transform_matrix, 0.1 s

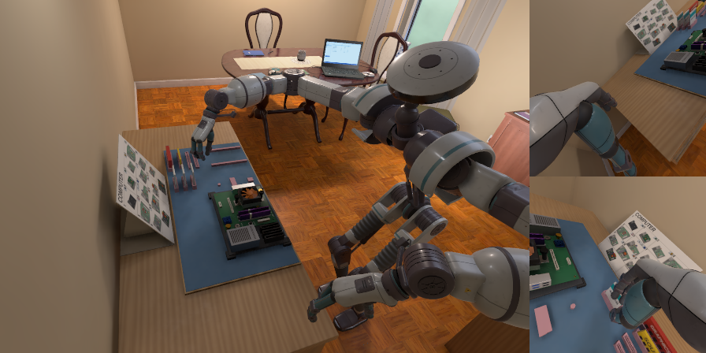R 745 -449 156, -1 1 -100, 81 59 0, 18, tips 21 37 153, 34 76 155, 9 76 155. L 557 415 237, 0 1 -100, -94 34 1, 119, tips 22 14 152, 30 -130 154, 6 -130 154. Base. Camera 918 674 949, -31 -72 -63, -94 33 9
right matrix: -0.588 0.809 -0.009 0.745 0.809 0.588 0.007 -0.449 0.011 -0.003 -1.000 0.156; gripper: 0.018; thumb: 0.021 0.037 0.153; index: 0.034 0.076 0.155; middle: 0.009 0.076 0.155
left matrix: -0.341 -0.940 -0.004 0.557 -0.940 0.341 0.007 0.415 -0.005 0.007 -1.000 0.237; gripper: 0.119; thumb: 0.022 0.014 0.152; index: 0.030 -0.130 0.154; middle: 0.006 -0.130 0.154
base: 0.000 0.000 0.000

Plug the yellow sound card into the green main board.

right matrix: -0.415 0.910 -0.002 0.778 0.910 0.415 0.001 -0.501 0.002 -0.002 -1.000 0.148; gripper: 0.014; thumb: 0.021 0.038 0.153; index: 0.034 0.075 0.155; middle: 0.009 0.075 0.155
left matrix: -0.340 -0.941 -0.005 0.557 -0.941 0.340 0.007 0.415 -0.005 0.007 -1.000 0.237
